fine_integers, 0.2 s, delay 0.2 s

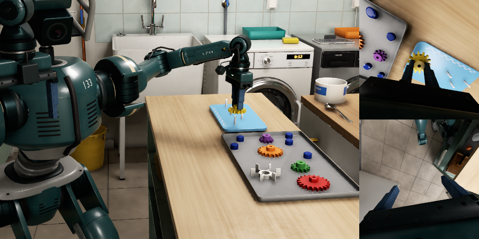R 350 -226 294, 0 0 -100, 0 100 0, 110. L 139 647 95, 0 -1 -100, -94 35 0, 26. Base. Camera 1223 -627 603, -70 64 -32, 68 74 0
34957,-22575,29377,-6,31406,2,11000,13871,64677,9536,17842,-25778,66,2572,0,0,0

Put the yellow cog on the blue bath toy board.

35000,-22587,29373,-4,31410,7,11000,11858,66132,8530,18162,-25573,16,30,-9,-2,1
